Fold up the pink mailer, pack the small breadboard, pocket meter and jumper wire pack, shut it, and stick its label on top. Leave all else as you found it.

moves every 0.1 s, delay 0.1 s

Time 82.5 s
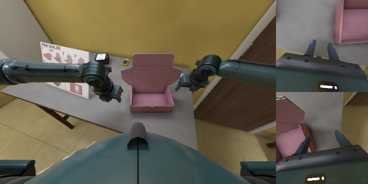C548 R572597346504594533599500490091e625537274 L465595321509596526594500467039e386533290 E500548

R558501517502507499500 L483499488499507500500
R557501516502507499500e508499485
R557500516502507499500e506498488
R557500516502507499500e505500491
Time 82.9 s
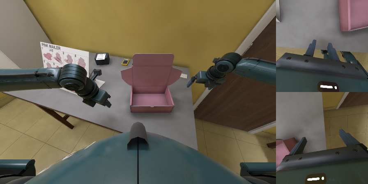C548 R596597353508593535598499480110e628537267 L459594317511596524591500459039e381533284 E500548

R557500516502507499500e503501495
R556501516502507499500e501501499
R557503516503509499500e499501503
R557508515504513498500e498502506
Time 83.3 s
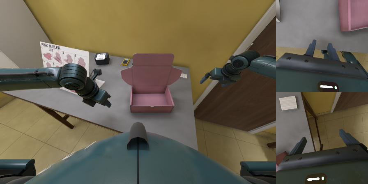C548 R620597360513592537595499470110e628537267 L459594317511596524591500459039e381533284 E500548

R556514513505518497500
R552518511506522497500
R543520508507523497500
R532518505506520497500
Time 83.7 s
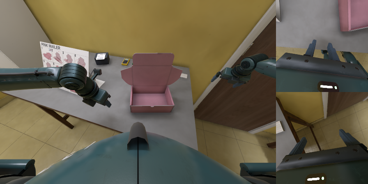C548 R643603365525589538584499446110e626539271 L459594317511596524591500459039e381533284 E500548

R517512503504513498500
hold
hold
hold
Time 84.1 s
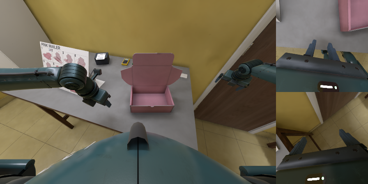C548 R649607366533587538575501434110e625541272 L459594317511596524591500459039e381533284 E500548

hold
B500500501
B500501509
R500500500 B501502525
B502504543
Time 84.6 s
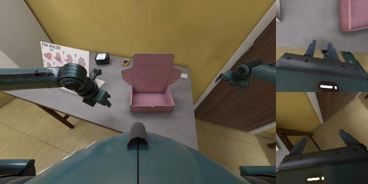C548 R649607366533587538575501434110e624541274 L459594317511597524591500459039e380533283 E500548

B502505557
B502506566
B502506568
B502506563
